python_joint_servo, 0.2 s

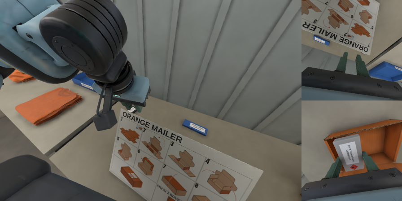R joints 125 106 -98 92 90 -81 -15, 327 -682 131, 16 0 -99, -2 100 0, 58. L joints 143 40 -83 131 98 -95 91, 398 136 320, 38 0 -93, 1 100 0, 24. Torso joints 400. Base. Camera 198 24 534, 73 22 -64, 28 -96 0
right.servo_j([2.185, 1.853, -1.708, 1.610, 1.572, -1.411, -0.268])
right.gripper.move(0.058)
left.servo_j([2.498, 0.695, -1.445, 2.279, 1.716, -1.664, 1.585])
left.gripper.move(0.024)
torso.move(0.400)
base.move(0.000, 0.000, 0.000)

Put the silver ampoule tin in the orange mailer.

right.servo_j([2.161, 1.787, -1.758, 1.559, 1.585, -1.338, -0.256])
right.gripper.move(0.055)
left.servo_j([2.496, 0.694, -1.447, 2.276, 1.714, -1.663, 1.582])
